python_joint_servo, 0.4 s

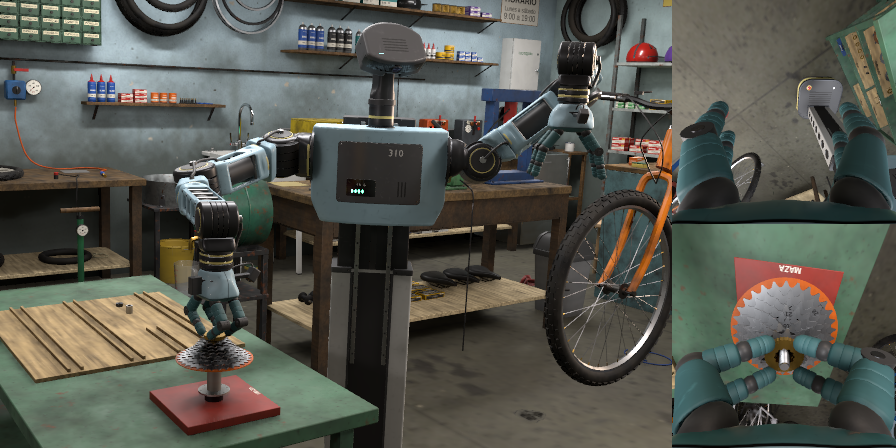R joints 74 40 -76 64 -103 88 161, 584 -296 131, 0 0 -100, 74 67 0, 15, tips 19 -15 109, 19 16 109, -19 16 109, -19 -16 109. L joints 12 128 10 107 133 -99 110, 352 369 444, 0 0 -100, 0 -100 0, 112, tips 19 66 131, 19 -66 131, -19 -66 131, -19 66 131. Torso joints 719. Base. Camera 1946 -57 595, -98 -2 -17, -3 100 4
right.servo_j([1.292, 0.691, -1.330, 1.115, -1.792, 1.528, 2.805])
right.gripper.move(0.015)
right.move_thumb(0.019, -0.015, 0.109)
right.move_index(0.019, 0.016, 0.109)
right.move_middle(-0.019, 0.016, 0.109)
right.move_ring(-0.019, -0.016, 0.109)
left.servo_j([0.202, 2.230, 0.180, 1.863, 2.318, -1.720, 1.914])
left.gripper.move(0.112)
left.move_thumb(0.019, 0.066, 0.131)
left.move_index(0.019, -0.066, 0.131)
left.move_middle(-0.019, -0.066, 0.131)
left.move_ring(-0.019, 0.066, 0.131)
torso.move(0.719)
base.move(0.000, 0.000, 0.000)

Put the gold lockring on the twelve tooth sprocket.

right.servo_j([1.290, 0.693, -1.330, 1.119, -1.791, 1.524, 2.807])
right.gripper.move(0.028)
right.move_thumb(0.019, -0.022, 0.109)
right.move_index(0.019, 0.022, 0.109)
right.move_middle(-0.019, 0.022, 0.109)
right.move_ring(-0.019, -0.023, 0.109)
left.servo_j([0.205, 2.229, 0.179, 1.865, 2.318, -1.721, 1.915])
